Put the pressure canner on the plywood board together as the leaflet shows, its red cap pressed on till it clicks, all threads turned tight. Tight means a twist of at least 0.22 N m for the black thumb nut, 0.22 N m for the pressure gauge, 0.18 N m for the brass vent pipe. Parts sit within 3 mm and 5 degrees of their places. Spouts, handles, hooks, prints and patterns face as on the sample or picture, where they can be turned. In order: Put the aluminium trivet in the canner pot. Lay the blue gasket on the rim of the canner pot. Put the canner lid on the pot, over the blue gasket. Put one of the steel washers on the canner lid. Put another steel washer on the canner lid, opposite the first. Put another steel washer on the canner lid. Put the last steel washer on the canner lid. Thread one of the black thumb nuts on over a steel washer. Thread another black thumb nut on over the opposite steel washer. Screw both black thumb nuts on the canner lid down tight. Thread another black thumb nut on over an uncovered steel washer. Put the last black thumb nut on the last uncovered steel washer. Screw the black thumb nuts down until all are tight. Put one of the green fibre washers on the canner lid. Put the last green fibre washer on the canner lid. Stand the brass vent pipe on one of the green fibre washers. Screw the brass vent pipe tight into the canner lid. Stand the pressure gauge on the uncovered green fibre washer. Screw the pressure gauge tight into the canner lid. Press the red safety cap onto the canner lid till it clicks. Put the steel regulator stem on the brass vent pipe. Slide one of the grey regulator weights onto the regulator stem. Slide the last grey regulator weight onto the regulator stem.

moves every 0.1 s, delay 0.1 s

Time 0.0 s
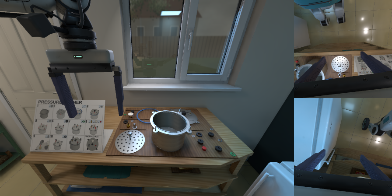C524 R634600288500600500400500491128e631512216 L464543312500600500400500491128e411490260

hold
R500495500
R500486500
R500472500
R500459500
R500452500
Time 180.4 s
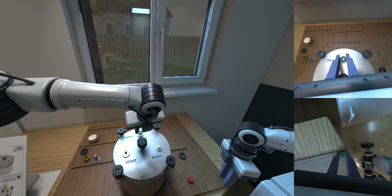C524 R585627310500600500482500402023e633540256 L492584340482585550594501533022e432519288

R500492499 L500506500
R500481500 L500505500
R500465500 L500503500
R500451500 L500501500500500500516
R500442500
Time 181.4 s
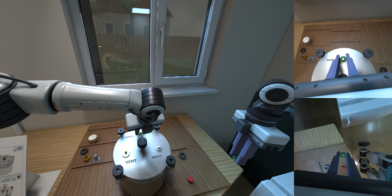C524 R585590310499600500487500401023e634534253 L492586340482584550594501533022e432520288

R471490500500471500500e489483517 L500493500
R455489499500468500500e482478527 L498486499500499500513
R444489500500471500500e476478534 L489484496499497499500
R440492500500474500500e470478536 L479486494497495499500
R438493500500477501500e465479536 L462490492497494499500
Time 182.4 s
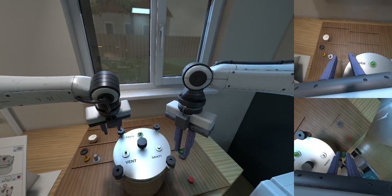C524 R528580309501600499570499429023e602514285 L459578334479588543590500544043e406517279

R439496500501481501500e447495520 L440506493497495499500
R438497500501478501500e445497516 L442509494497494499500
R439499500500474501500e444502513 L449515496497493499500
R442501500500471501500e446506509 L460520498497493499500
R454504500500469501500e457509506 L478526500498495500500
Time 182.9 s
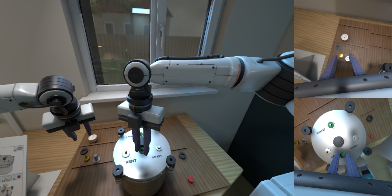C524 R494579309501600499594498466023e570512296 L428584331477591536584500554043e384524263

R468505501501470501500e470509504 L493532500499498500500
R483505501501477501500e485506502 L500541501
R494504501500486501500 L500546500
R499503501500494501500 L500537500
L501523500
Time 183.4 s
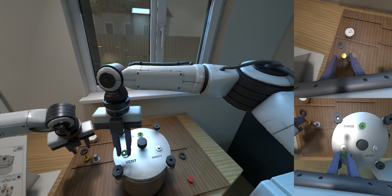C524 R481581309500600499600500507023e555516297 L424605330476591533582501557043e381533262

R501500500500500500500 L501511500
hold
L500500500
hold
hold
R499500504 L499505501
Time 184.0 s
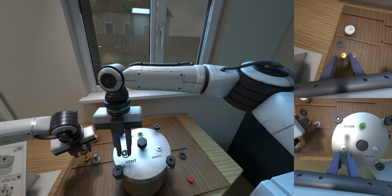C524 R481581309500600499600500508023e555516298 L424610331476591534582500557043e381536263

R499501509 L498511502e502500502
R500502511 L497519504500499500500
R500502510501500500500 L497524506
R500505505 L497525505
R500507501 L497521504
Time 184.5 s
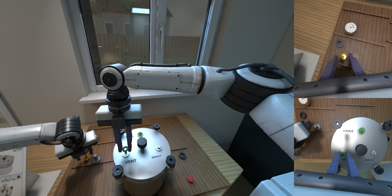C524 R481582313500600500600500508023e554517298 L423619332476591533582500557043e382538265

R500508500 L498514503
R500507500 L499508502500500499500
R500504500 L499504501
L500501500
hold
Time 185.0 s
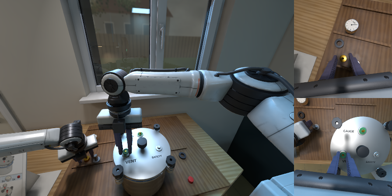C524 R481585313500600500600500508023e554519299 L422624334477591533582500557043e382541265

R500500500
L500500500500500500460
L500500500500500500460
L500500500500500500460
hold
L500500500500500500467
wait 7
R500503500
R500505500
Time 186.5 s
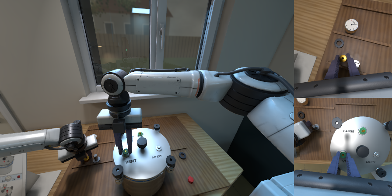C524 R481585313500600500600500508023e554519299 L422624334477591533582500557026e382541265

R500505500
R500505500
hold
R500501500500500500515
hold
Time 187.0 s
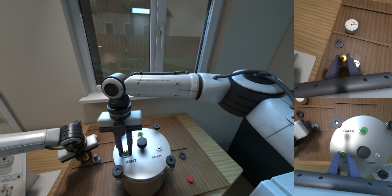C524 R481588313500600500600500508023e554520299 L422624334477591533582500557026e382541265

hold
hold
hold
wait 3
L500499500
L500494500
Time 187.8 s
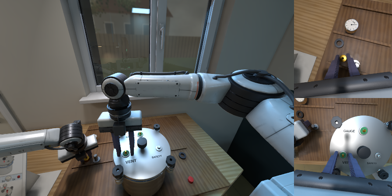C524 R481588313500600500600500508038e554520299 L422624334477591533582500557026e382541265

R500498500 L501486500500501500500
R500491500 L503478498500508500500
R500483500 L507472495500517500500
R500472500e499485494 L514465492500524500500
R502466500e500482493 L521460489500530500500
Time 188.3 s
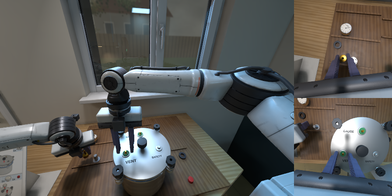C524 R481583313500600500600500508038e554519299 L424613332483591537591500542026e379538262

R512475499e510488496 L528460487500532500500
R524489499e523495499 L533463486500532500500
R540498499e539499500 L539467484499533500500
R553501499e552502498 L545470482499532500500
R559503498e557504493 L549474481500529500500
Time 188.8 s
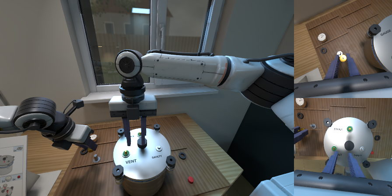C524 R494574313500600501600500508038e565514297 L443593324508591540598500481026e376531254

R561505497e557507489 L551477481500526500500
R561506497e556509485 L552478480500525500500
R561506498e552511482 L550480481500524500500
R561506498e551512477 L541485484499525500500
R558507498e548514474 L530490488499525499500
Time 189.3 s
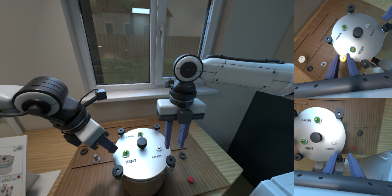C524 R528576312500600501600500508038e596518290 L470580314525592531577501436026e383524262

R549507498e538514476 L516495493500519499500
R538509498e528512480 L506499497500512499500
R522519499 L501500499500506500500
R507532500 L500500500500502500500
R501546500
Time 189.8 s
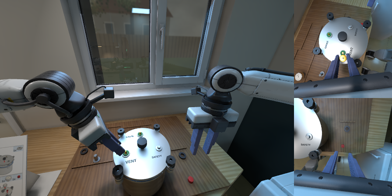C524 R549584311500600500600500508038e616525278 L477578311533591523557500418026e386524266

R500555500e503520503
R500556500e502519503
R499552500e500518504
R499538500
R500523500
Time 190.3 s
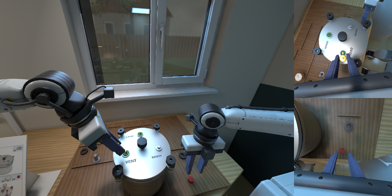C524 R549613311501600500600500508038e617536280 L477578311533591523557500418026e386524265

R500510500
R500503500
hold
R500500500500499500500
hold
hold
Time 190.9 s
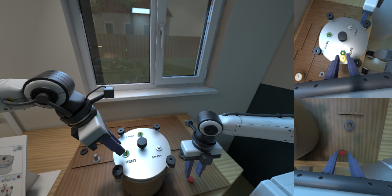C524 R549617311500600500600500508038e617538281 L477578311533591523557500418026e386524265

L504501503
L509502506
L511502507
L510502507
L505504504
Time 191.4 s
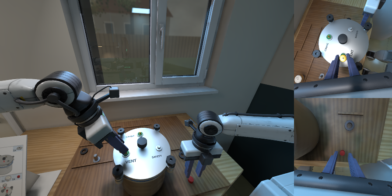C524 R549617311500600500600500509038e617538281 L481579313533592523557500418026e390524269

L501506501
L500508500
L500508500
hold
L500501500
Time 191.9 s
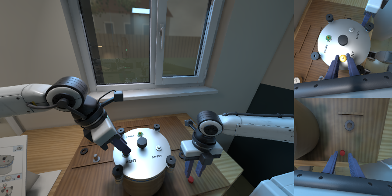C524 R549617311500600500600500509038e617538281 L482582314533591523557500418026e390525270

Le500496499
hold
R500500500
hold
L500501500
L500503500500500500510
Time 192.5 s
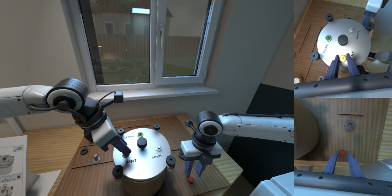C524 R549617311500600500600500509038e617539281 L482583314533591523557500418026e390525270

L500503500500500500509
hold
hold
hold
hold
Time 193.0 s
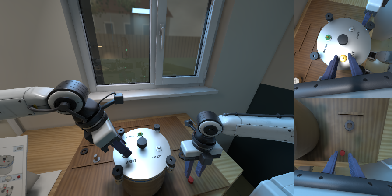C524 R549617311500600500600500509038e617538281 L482584314533591523557500418036e390525270

hold
hold
L499500500499499501500
L498500499495493506500
L498501499491486512500
L499501499488480513500
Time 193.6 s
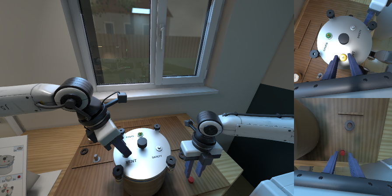C524 R549617311500600500600500509038e617538281 L481584314526595520563499423035e392523271

L499502499487474512500
L499502500486469511500
L500501500486464508500
L500501499491458504500e520490505
L500500500497454501500
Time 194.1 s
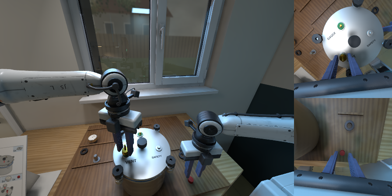C524 R549617311500600500600500509038e616538281 L481585313501600501596500471035e411516281

L500499500500453500500
L500500500500453500500
L500501500500453500500
L500500500501453500500e504487494
L500500500500453500500
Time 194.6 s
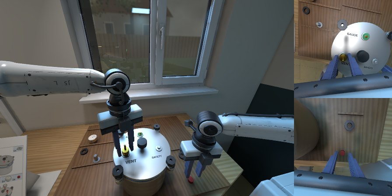C524 R549617311500600500600500509038e617538281 L481585313500600500581500558035e414511279

L500500500500453500500
L500500500500453500500
L500500500500454500480
L500499500500461500500
L501500500500471500500
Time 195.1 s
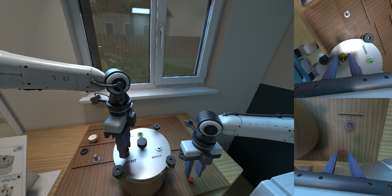C524 R549617311500600500600500509038e617538281 L481585313500600500507500600035e417504276

L500500500500485500500
L500500500500500500500
L500500500500523500500
L500500500500544500500e495509504
L500500500500552500500
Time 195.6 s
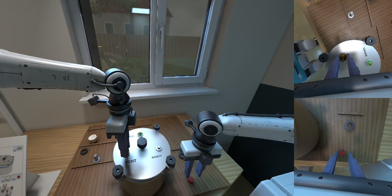C524 R549617311500600500600500509038e617538281 L481585313500600500512500599026e417503276

L500500500500552500500
L500500500500552500500
L500501500500553500500
L500501500500553500500
L500500500500553500500
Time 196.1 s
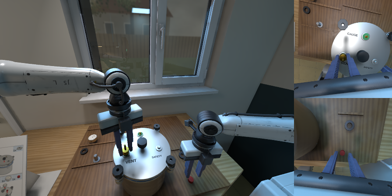C524 R549617311500600500600500509038e617538281 L481585313500600500591500542026e414510279

L500501500500553500500e498509504
L500501500500553500500
L500501500500553500500
L500501500500553500500
L500501500500553500500
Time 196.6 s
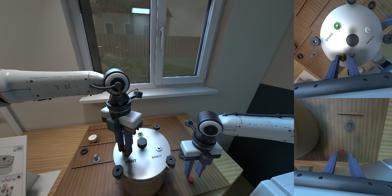C524 R549617311500600500600500509038e617538281 L481585313500600500583500445026e412516282

L500501500500553500500
L500501500500552500500e500505502
L500501500500552500500
L500501500500553500500
L500501500500553500500
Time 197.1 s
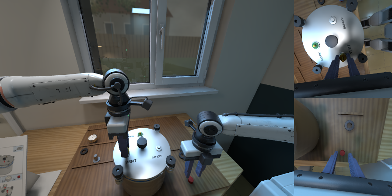C524 R549617311500600500600500509038e617538281 L481585313500600500497500400026e412521283

L500501500500553500500
L500501500500553500500
L500501500500553500500
L500501500500553500500e501505502
L500501500500553500500
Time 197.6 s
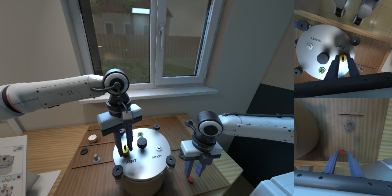C524 R549617311500600500600500509038e617539281 L481585313500600500413500450026e412527285

L500501500500553500500
L500501500500553500500
L500501500500553500500
L500501500500553500500
L500501500500549500500
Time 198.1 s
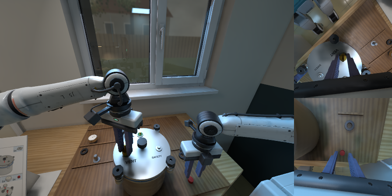C524 R549617311500600500600500509038e617539281 L481585313500600500412500548026e412531286

L500501500500530500500
L500501500500510500500
hold
hold
L500501500500499500510
L500501500500496500509e500496499
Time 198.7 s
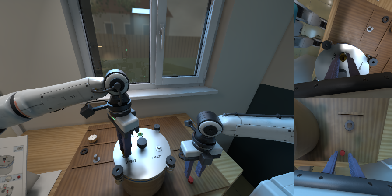C524 R549617311500600500600500509038e617539281 L481585313500600500436500576026e412532286

L500501500500488500500
L500501500500477500500
L500500500500463500500
L500499500500453500500
L500499500500449500500
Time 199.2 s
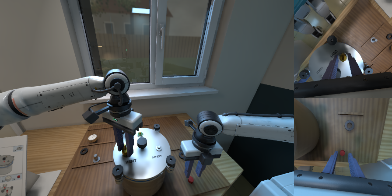C524 R549617311500600500600500509038e617538281 L481585313500600500409500541035e412530286

L500500500500447500500
L500500500500447500500e498491497
L500500500500448500500
L500500500500448500500
L500500500500447500500
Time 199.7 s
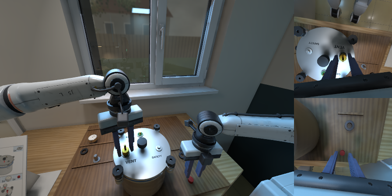C524 R549617311500600500600500509038e617538281 L481585313500600500417500445035e412527285

L500500500500447500500
L500500500501448500500e500490497
L500500500500448500500
L500499500500448500500
L500500500500447500500
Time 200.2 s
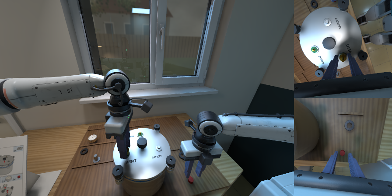C524 R549617311500600500600500509038e617539281 L481585313499600500503500400035e412523284

L500500500500447500500e500490496
L500500500500448500500
L500500500501448500500
L500500500501448500500
L500500500500447500500e501488495
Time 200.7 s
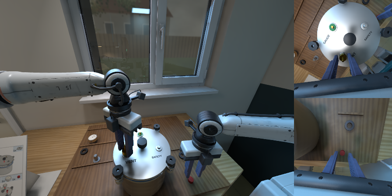C524 R549617311500600500600500509038e616538281 L481585313500600500586500449035e413517282

L500500500500447500500
L500500500500448500500
L500500500500448500500
L500500500500448500500
L501500500500448500500
